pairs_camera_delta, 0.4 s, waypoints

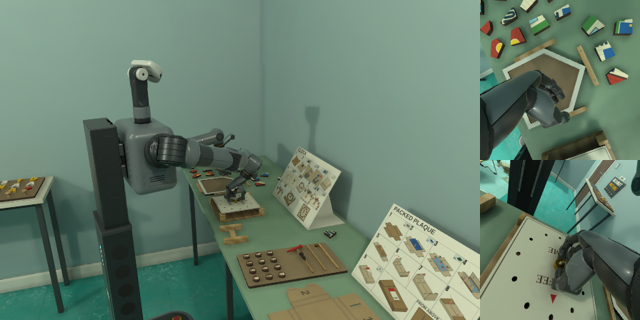R -25 210 1844, 4 96 27, -100 5 -2, 10, tips 17 27 107, 25 63 108, 6 44 74, -13 40 66. L -62 63 2080, 44 84 -33, 26 -47 -85, 29, tips 17 -24 124, 26 -69 125, 6 -70 125, -15 -70 121. Base. Camera 830, -2 -95 -32

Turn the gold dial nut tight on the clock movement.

R: position x=+2 y=+0 z=+0 rotation rx=+0.9 ry=+29.6 rz=+10.1 grip=-6 thumb thumb_x=+1 thumb_y=+4 thumb_z=-1 index index_x=+0 index_y=-3 index_z=-1 middle middle_x=+0 middle_y=+0 middle_z=-5 ring ring_x=+0 ring_y=+0 ring_z=-4 | L: position x=+0 y=+0 z=-1 rotation rx=+0.1 ry=+0.0 rz=+0.0 grip=-1 thumb thumb_x=+0 thumb_y=+0 thumb_z=+0 index index_x=+0 index_y=-1 index_z=+0 middle middle_x=+0 middle_y=+0 middle_z=+0 ring ring_x=+0 ring_y=+0 ring_z=+0
